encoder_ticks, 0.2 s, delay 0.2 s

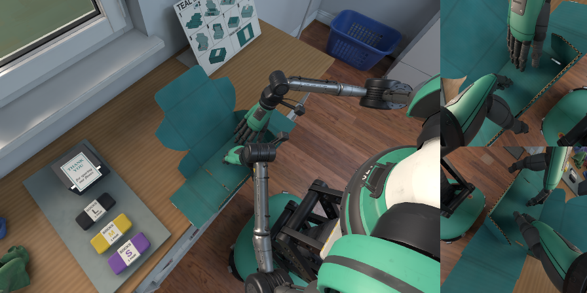R joints 30 38 -41 106 57 -84 -42, 406 -145 807, -1 -32 -95, 10 94 -32, 28, tips 56 104 74, 26 143 97, 3 150 105, -17 145 97, -40 123 85. L joints 15 15 -41 117 9 -97 31, 356 25 814, -29 7 -95, -92 25 30, 96, tips 15 9 123, 21 -106 124, 4 -106 125, -13 -107 122, -28 -105 102. Torso joints 283. Base. Camera 248 317 1545, 27 -37 -89, -77 -64 3
2392,2486,1584,3251,2700,1089,1566,28,56,104,74,26,143,97,3,150,105,-17,145,97,-40,123,85,2220,2216,1578,3378,2151,944,2398,96,15,9,123,21,-106,124,4,-106,125,-13,-107,122,-28,-105,102,283,0,0,2048

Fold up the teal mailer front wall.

2429,2501,1603,3311,2718,992,1637,14,55,104,74,26,143,97,5,128,122,-17,144,97,-40,122,86,2219,2211,1579,3351,2169,941,2390,85,15,7,124,21,-106,124,7,-102,127,-12,-107,122,-28,-105,102,282,0,0,2048
